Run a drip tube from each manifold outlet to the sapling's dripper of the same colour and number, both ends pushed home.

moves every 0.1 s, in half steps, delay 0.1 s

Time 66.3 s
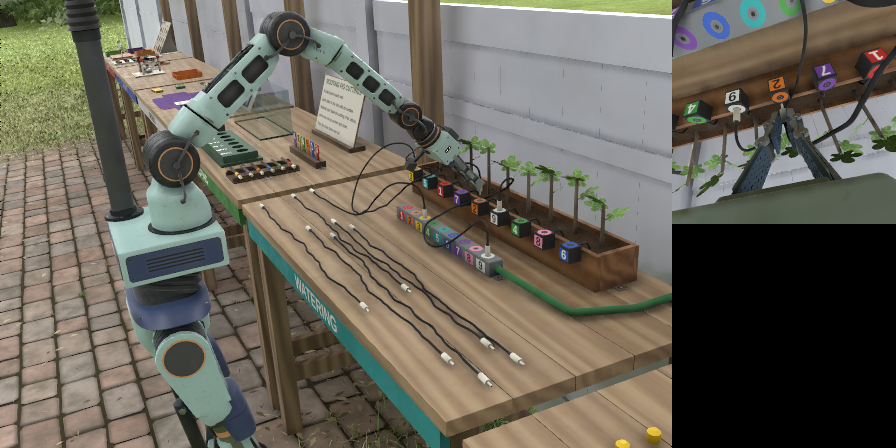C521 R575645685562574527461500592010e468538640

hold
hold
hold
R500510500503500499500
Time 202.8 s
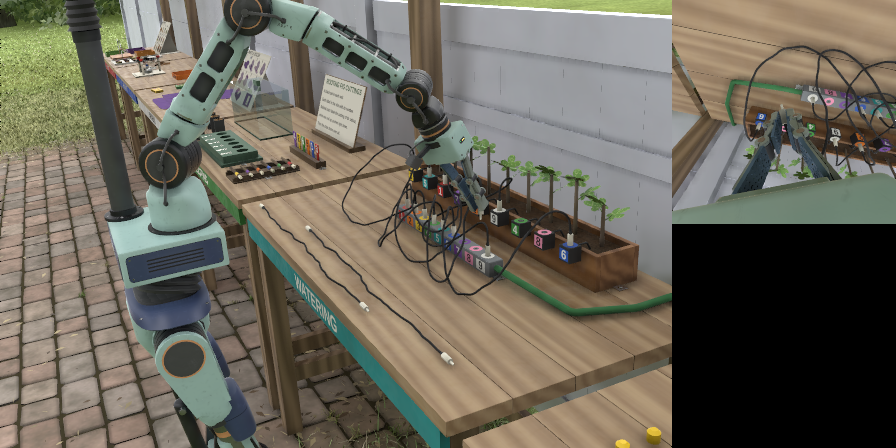C521 R564629608545589512433525570010e457522604

R548510591530520486500
R549514583529520488500
R551520577529520488500
R552528573528520486500
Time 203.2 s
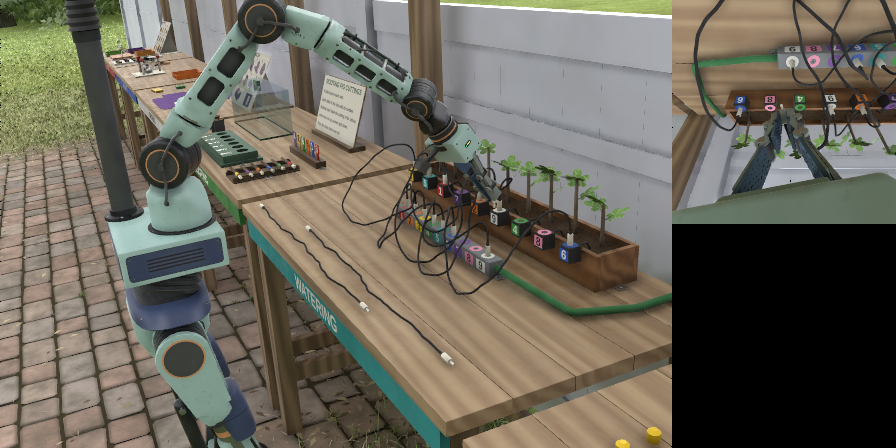C521 R575631627555580522446514583010e462526606

R551534565528520486500
R553542557525516489500
R554546549517512493500
R545544536508506494500
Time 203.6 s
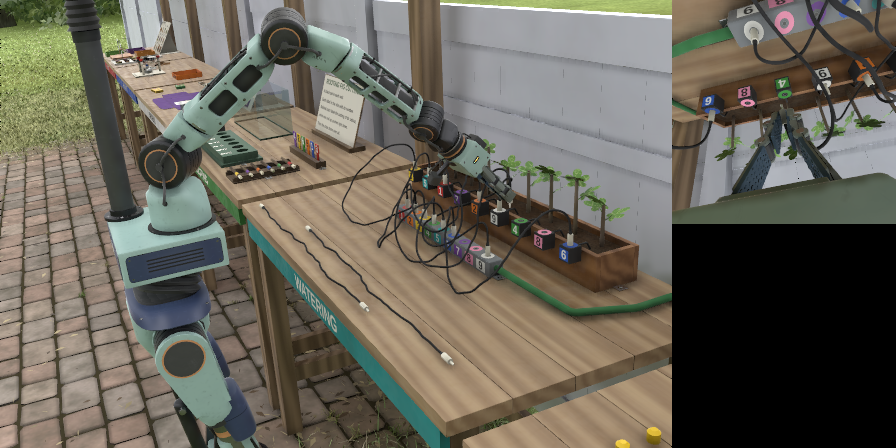C521 R585638639564572528458503591010e471536603

R531534522
R515516507501500498500
R504504499
hold
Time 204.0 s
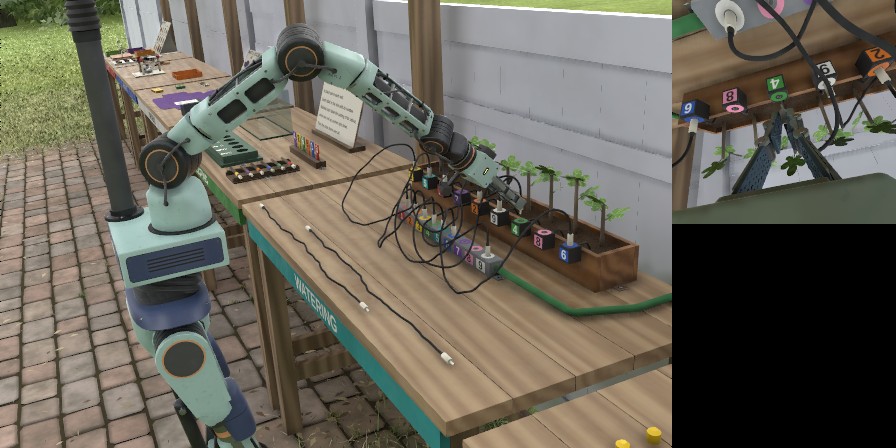C521 R592645645567569529461500592010e478544604

hold
R500502500
hold
hold
hold
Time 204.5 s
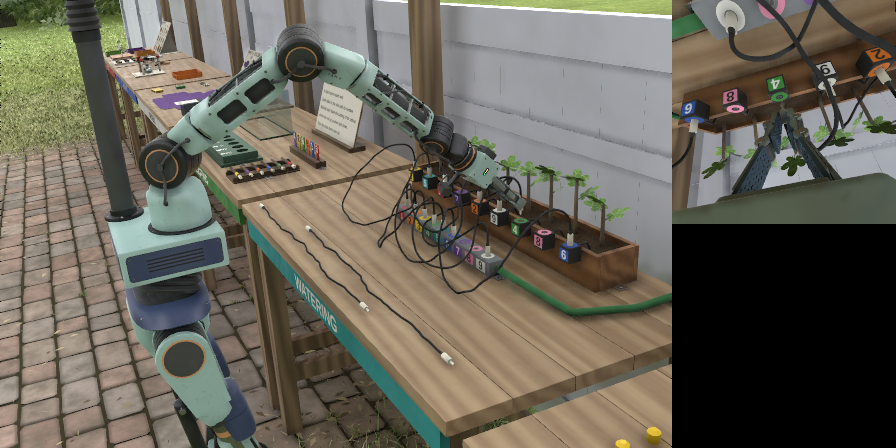C521 R592645645567569529460500592010e478545603

R500512500502500501500
R501522498
R501522496
R501516498
